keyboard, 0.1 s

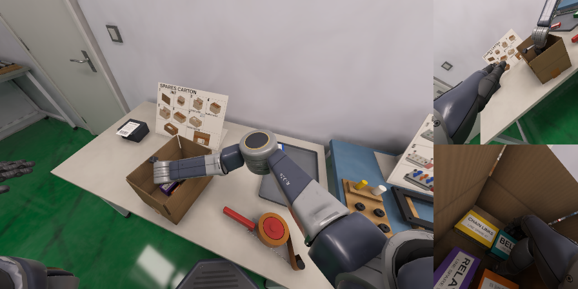R -116 627 373, 0 100 0, 54 0 84, 73, tips 15 3 124, 21 91 125, 4 91 125, -13 91 122, -28 91 108. L -511 364 140, 14 97 22, -51 26 -82, 30, tips 56 -104 74, 27 -144 97, 4 -153 102, -18 -145 97, -40 -123 85. Base. Head -3 47. Camera 1426, 0 73 68, 100 0 0

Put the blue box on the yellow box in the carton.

R> little 0 2 -1
